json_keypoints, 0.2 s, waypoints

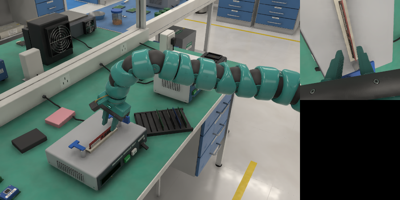R 780 -490 144, 20 -19 -96, 68 -68 28, 28. Camera 826 358 797, -19 -82 -55, -98 22 1
{"arm": {"points": [756.8, -466.8, 259.5, 764.0, -473.8, 137.5, 796.8, -506.2, 150.8]}}

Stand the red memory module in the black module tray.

{"arm": {"points": [768.8, -456.8, 247.3, 776.5, -464.2, 125.4, 809.2, -496.6, 138.9]}}
